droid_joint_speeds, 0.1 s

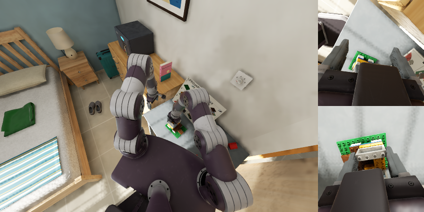R joints -38 76 -12 98 19 23 -136, 368 88 103, -13 5 -99, 39 92 0, 63. L joints 15 29 39 90 0 21 71, 422 285 204, 1 0 -100, 100 -9 1, 94. Torso joints 815. Base. Camera 5 32 936, 48 23 -85, 43 -90 0

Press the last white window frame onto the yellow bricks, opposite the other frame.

[0.00, 0.00, 0.00, 0.00, 0.00, 0.00, 0.00, 0.44, 0.00, 0.00, 0.00, 0.00, 0.00, 0.00, 0.00, 0.00, 0.000, 0.000, 0.000, 0.00]
